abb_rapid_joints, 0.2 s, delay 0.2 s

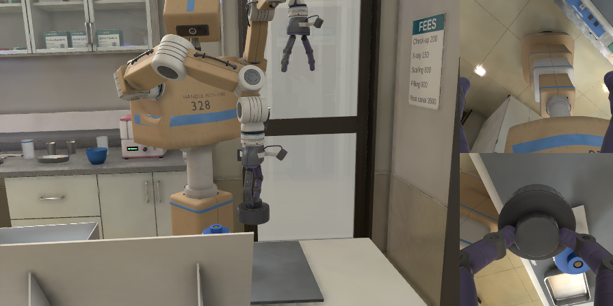R joints 107 13 -126 72 -64 26 -146, 476 -222 159, -1 0 -100, 42 -91 -1, 36, tips 0 -26 145, 0 27 146. L joints 157 -15 -146 63 -56 87 -109, 392 96 493, 2 0 -100, 0 -100 0, 126, tips 0 75 146, 0 -74 147. Torso joints 608. Base. Camera 1151 -973 496, -70 69 -20, 71 70 -3
T_ROB_R: MoveAbsJ [106.9,13.4,-126.5,71.7,-63.9,25.7,-146.0], vmax, fine, tool0;
T_ROB_R: g_MoveTo 36.0;
T_ROB_R: Set_thumb [0.0,-25.9,145.3];
T_ROB_R: Set_index [0.0,26.7,146.0];
T_ROB_L: MoveAbsJ [156.5,-14.6,-146.1,63.0,-55.8,86.9,-109.3], vmax, fine, tool0;
T_ROB_L: g_MoveTo 126.1;
T_ROB_L: Set_thumb [0.0,74.5,146.0];
T_ROB_L: Set_index [0.0,-74.1,146.5];
Set_torso [608.1];
Set_base [0.0,0.0,0.0];

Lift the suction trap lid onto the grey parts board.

T_ROB_R: MoveAbsJ [96.7,7.0,-129.3,61.0,-58.0,23.5,-146.3], vmax, fine, tool0;
T_ROB_R: g_MoveTo 21.3;
T_ROB_R: Set_thumb [0.0,-2.1,136.5];
T_ROB_R: Set_index [0.0,-7.2,131.0];
T_ROB_L: MoveAbsJ [156.6,-14.5,-146.0,63.1,-55.8,86.8,-109.3], vmax, fine, tool0;
Set_base [0.1,0.0,0.0];
